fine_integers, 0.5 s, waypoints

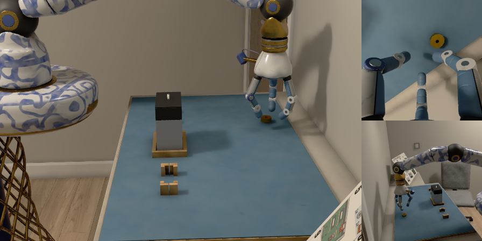R 686 70 61, 0 2 -100, 84 54 1, 45, tips 0 -31 147, 26 15 147, -26 15 147. Camera 777 -1006 471, -26 89 -38, 96 28 -2
68556,7001,6116,-14973,-27563,-250,4485,0,-3090,14678,2603,1507,14698,-2625,1510,14695

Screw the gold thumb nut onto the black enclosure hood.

68254,7856,5331,-14964,-27534,-227,4560,0,-3128,14711,2639,1515,14707,-2652,1535,14704
